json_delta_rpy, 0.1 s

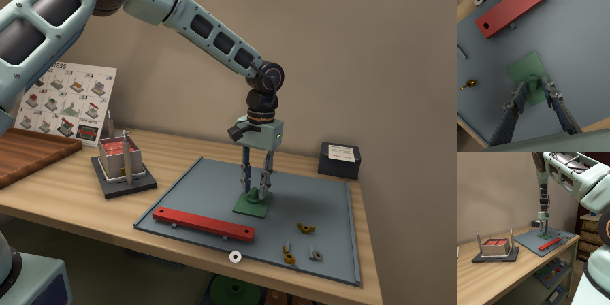R 489 -335 55, 0 -1 -100, 37 93 0, 36. Base. Camera -173 -371 440, 90 15 -40, 18 -98 5

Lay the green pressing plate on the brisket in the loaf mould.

{"arm": {"position": {"x": 0.0, "y": 0.0, "z": -0.6}}}
